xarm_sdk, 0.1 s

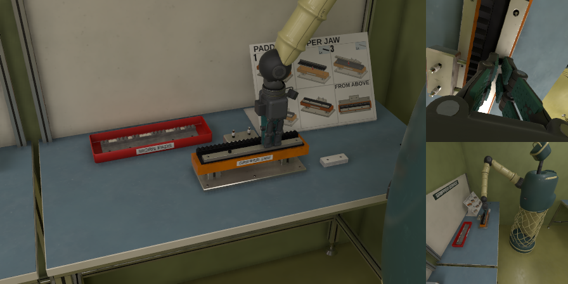R 621 -341 114, -1 0 -100, -79 62 1, 9. Camera 49 793 936, 47 -69 -55, -83 -56 -1
arm.set_servo_cartesian([620.5, -341.4, 114.2, 179.6, -0.3, -128.3])
arm.set_gripper_position(65)

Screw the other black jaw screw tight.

arm.set_servo_cartesian([621.1, -341.7, 113.8, 179.8, -0.2, -128.5])
arm.set_gripper_position(0)
